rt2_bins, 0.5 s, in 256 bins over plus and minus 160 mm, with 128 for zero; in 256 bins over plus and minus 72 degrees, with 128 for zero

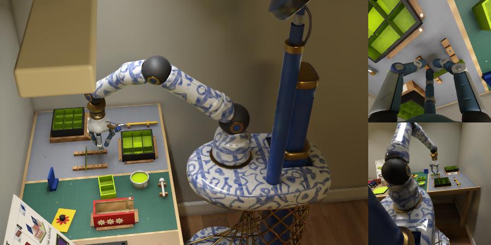R 545 -181 71, -2 -1 -100, 91 42 -2, 17, tips 0 -16 146, 14 8 146, -14 9 146. Base. Camera 423 1366 1331, -11 -79 -60, -99 13 1

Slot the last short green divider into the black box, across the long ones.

0 180 135 120 129 128 90 225 128 128 128 128 128 128 128 128 128 128 128 128
